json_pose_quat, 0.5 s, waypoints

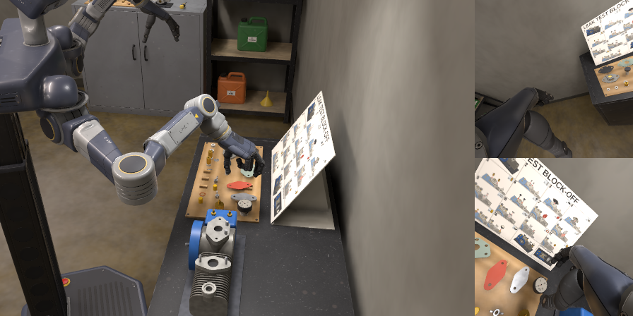R 543 -292 145, 4 0 -100, 92 -39 4, 65, tips 15 6 125, 23 87 126, 6 87 125, -10 40 66, -21 39 59. L 422 298 359, 0 0 -100, -100 0 0, 96, tips 15 12 123, 21 -106 124, 4 -106 125, -13 -107 122, -28 -104 102. Base. Camera 155 -1294 887, 29 79 -55, 95 -32 4
{"right": {"position": [0.543, -0.292, 0.145], "rotation": [0.012, 0.834, 0.551, 0.014], "gripper": 0.065, "thumb": [0.015, 0.006, 0.125], "index": [0.023, 0.087, 0.126], "middle": [0.006, 0.087, 0.125], "ring": [-0.010, 0.040, 0.066], "little": [-0.021, 0.039, 0.059]}, "left": {"position": [0.422, 0.298, 0.359], "rotation": [0.000, 0.707, -0.707, -0.001], "gripper": 0.096, "thumb": [0.015, 0.012, 0.123], "index": [0.021, -0.106, 0.124], "middle": [0.004, -0.106, 0.125], "ring": [-0.013, -0.107, 0.122], "little": [-0.028, -0.104, 0.102]}, "base": [0.000, 0.000, 0.000]}

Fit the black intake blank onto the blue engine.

{"right": {"position": [0.627, -0.125, 0.105], "rotation": [0.006, 0.835, 0.550, 0.008], "gripper": 0.066, "middle": [0.006, 0.086, 0.125], "ring": [-0.010, 0.040, 0.065], "little": [-0.022, 0.039, 0.059]}, "left": {"position": [0.422, 0.299, 0.359]}}
